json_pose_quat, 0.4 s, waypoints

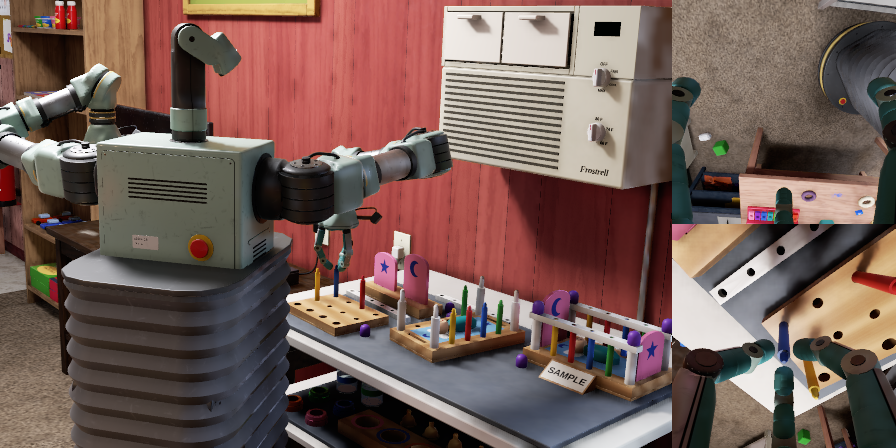R 518 -155 114, 0 0 -100, -96 26 0, 20, tips 0 -18 146, 16 9 146, -15 9 147. L 370 372 288, 0 0 -100, 0 -100 0, 142, tips 0 82 147, 71 -41 147, -71 -41 147. Base. Camera -1393 -652 669, 94 25 -23, 26 -97 2
{"right": {"position": [0.518, -0.155, 0.114], "rotation": [0.002, 0.607, -0.795, 0.000], "gripper": 0.020, "thumb": [0.000, -0.018, 0.146], "index": [0.016, 0.009, 0.146], "middle": [-0.015, 0.009, 0.147]}, "left": {"position": [0.370, 0.372, 0.288], "rotation": [0.000, -1.000, 0.000, 0.001], "gripper": 0.142, "thumb": [0.000, 0.082, 0.147], "index": [0.071, -0.041, 0.147], "middle": [-0.071, -0.041, 0.147]}, "base": [0.000, 0.000, 0.000]}

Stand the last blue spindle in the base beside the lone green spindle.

{"right": {"position": [0.518, -0.155, 0.100], "rotation": [0.002, 0.607, -0.795, -0.001], "gripper": 0.019, "index": [0.016, 0.008, 0.146], "middle": [-0.016, 0.009, 0.146]}, "left": {"position": [0.369, 0.372, 0.288], "rotation": [-0.001, -1.000, 0.000, 0.001]}, "base": [0.000, -0.001, 0.001]}
